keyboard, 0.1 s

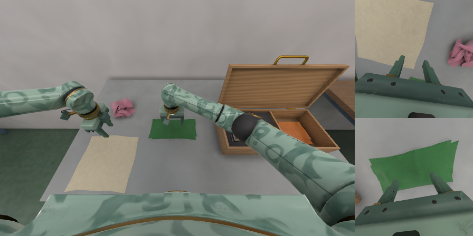R -24 528 346, 0 100 1, -100 0 -1, 83. L -318 470 271, 0 100 0, 1 0 100, 48. Base. Head 0 54. Camera 592, 0 81 58, 100 0 0

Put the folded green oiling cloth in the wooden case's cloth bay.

R> f8
